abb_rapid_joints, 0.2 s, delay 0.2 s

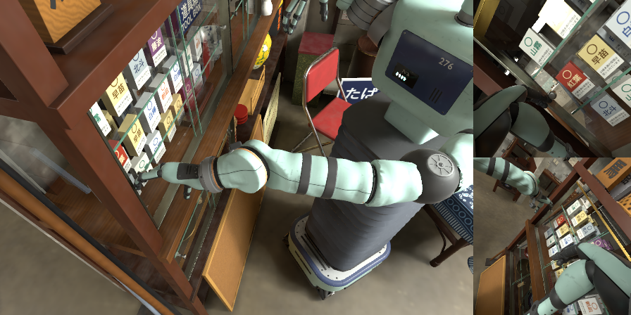R joints 103 88 -44 139 -115 121 -142, 279 -201 1394, 0 0 -100, 100 0 0, 81, tips 13 -10 103, 18 89 104, 3 90 105. L joints 85 16 -63 40 67 -29 28, 721 -49 1242, 46 -27 -85, -73 43 -53, 81, tips 13 10 103, 18 -89 104, 3 -90 105. Torso joints 415. Camera 726 304 1747, -27 -55 -79, -88 48 -4
T_ROB_R: MoveAbsJ [102.8,87.6,-43.6,139.3,-114.9,121.0,-142.1], vmax, fine, tool0;
T_ROB_R: g_MoveTo 80.6;
T_ROB_R: Set_thumb [12.6,-10.3,103.3];
T_ROB_R: Set_index [17.8,89.0,104.3];
T_ROB_R: Set_middle [3.4,89.6,105.3];
T_ROB_L: MoveAbsJ [85.4,16.4,-62.7,40.2,67.2,-29.0,28.2], vmax, fine, tool0;
T_ROB_L: g_MoveTo 80.6;
T_ROB_L: Set_thumb [12.7,10.3,103.3];
T_ROB_L: Set_index [17.8,-89.0,104.3];
T_ROB_L: Set_middle [3.4,-89.5,105.2];
Set_torso [415.2];

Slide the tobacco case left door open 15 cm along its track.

T_ROB_R: MoveAbsJ [102.5,88.1,-43.3,139.5,-114.6,120.8,-142.2], vmax, fine, tool0;
T_ROB_L: MoveAbsJ [83.8,17.2,-62.2,50.8,53.4,-35.2,46.0], vmax, fine, tool0;
T_ROB_L: Set_middle [3.4,-89.5,105.3];
